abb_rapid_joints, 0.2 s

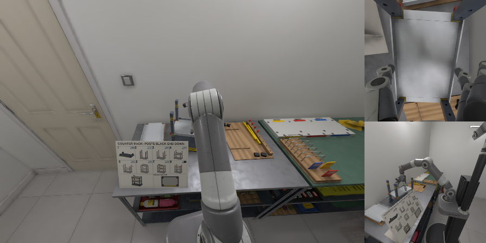R joints -2 39 -23 76 1 81 -26, 703 -104 205, 6 13 -99, 93 -38 0, 152, tips 0 -89 177, 30 124 157, 0 86 178, -30 124 157. Torso joints 786. Base. Camera 24 138 806, 75 -17 -64, -22 -97 0
MoveAbsJ [-1.6,38.8,-22.7,76.0,1.1,80.8,-26.4], vmax, fine, tool0;
g_MoveTo 151.8;
Set_thumb [0.0,-88.8,176.6];
Set_index [30.3,124.3,157.2];
Set_middle [0.0,86.3,178.5];
Set_ring [-30.3,124.3,157.2];
Set_torso [785.8];
Set_base [0.0,0.0,0.0];

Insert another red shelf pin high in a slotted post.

MoveAbsJ [0.8,36.4,-22.4,74.6,1.8,83.9,-27.6], vmax, fine, tool0;
g_MoveTo 132.7;
Set_thumb [0.0,-78.8,175.6];
Set_index [30.3,124.3,157.3];
Set_middle [0.0,75.3,177.5];
Set_ring [-30.3,124.2,157.3];
